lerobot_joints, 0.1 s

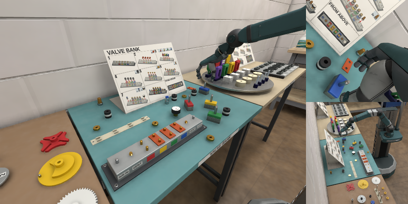R joints 88 30 78 34 -8, 89 -663 93, -8 -1 -100, 14 -99 0, 62, tips 15 8 124, 21 85 126, 4 85 126. Torso joints 472. Base. Camera 746 -176 360, -47 -74 -47, -84 54 -2
{"j1.pos": 88.3, "j2.pos": 30.3, "j3.pos": 78.3, "j4.pos": 34.4, "j5.pos": -8.1, "grip.pos": 64, "thumb_x.pos": 15.2, "thumb_y.pos": 8.4, "thumb_z.pos": 124.5, "index_x.pos": 21.1, "index_y.pos": 85.3, "index_z.pos": 125.8, "middle_x.pos": 4.2, "middle_y.pos": 85.1, "middle_z.pos": 125.5, "t1.pos": 472.0, "forward.pos": 0.0, "left.pos": 0.0, "turn_left.pos": 0.0}

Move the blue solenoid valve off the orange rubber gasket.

{"j1.pos": 88.4, "j2.pos": 30.6, "j3.pos": 78.9, "j4.pos": 33.5, "j5.pos": -8.1, "grip.pos": 65, "thumb_x.pos": 15.5, "thumb_y.pos": 8.0, "thumb_z.pos": 124.5, "index_x.pos": 21.0, "index_y.pos": 85.4, "index_z.pos": 125.3, "middle_x.pos": 4.1, "middle_y.pos": 84.7, "middle_z.pos": 125.5, "t1.pos": 472.0, "forward.pos": 0.0, "left.pos": 0.0, "turn_left.pos": 0.0}
